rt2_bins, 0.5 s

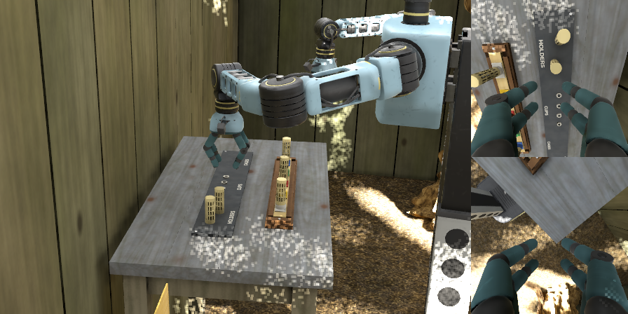R 339 -381 179, 0 0 -100, 86 -50 0, 34, tips 18 -25 131, 19 25 131, -19 25 131, -19 -26 131. L 475 183 141, 0 -1 -100, 99 15 -1, 35, tips 18 26 131, 19 -26 131, -19 -26 131, -19 26 131. Base. Camera -30 1675 734, 29 -89 -35, -95 -31 1

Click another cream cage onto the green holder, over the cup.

0 128 128 128 128 128 128 175 128 128 128 128 128 128 128 128 128 128 128 128 131 133 106 128 128 112 174 128 128 128 128 128 128 128 128 128 128 128 128 128 128 128
